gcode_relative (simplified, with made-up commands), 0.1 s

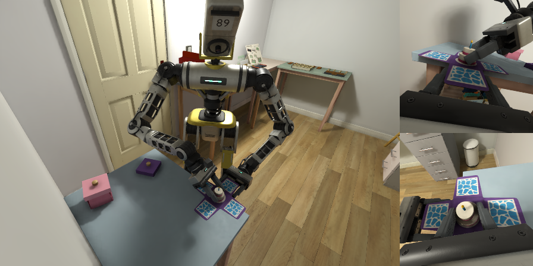R 462 65 18, 33 67 -67, 90 -44 0, 45. L 411 98 -15, 81 -58 0, -58 -81 0, 73. Base. Camera 919 32 590, -83 -9 -55, -12 99 3

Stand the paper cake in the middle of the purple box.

T1 G91 G1 X0.0 Y0.0 Z0.0 A0.0 B0.0 C0.0 S60.0
T2 G91 G1 X0.0 Y0.0 Z0.0 A0.0 B0.0 C0.0 S69.9
